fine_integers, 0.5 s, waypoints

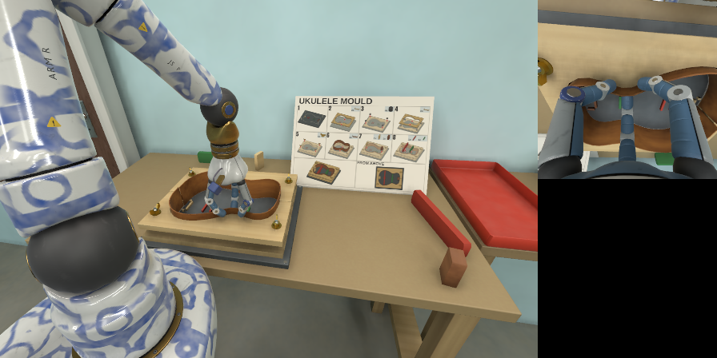R 354 -71 84, 0 1 -100, 44 90 1, 24, tips 0 -27 147, 25 11 147, -5 3 145. Base. Camera -117 -280 463, 84 20 -51, 21 -98 -4
35441,-7050,8407,7056,30611,197,2408,0,-2681,14659,2508,1063,14654,-529,297,14543,0,0,0

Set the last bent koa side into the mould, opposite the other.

35259,-7040,8164,6934,30657,111,2104,0,-2584,14635,2359,1113,14654,-429,298,14493,3,1,0
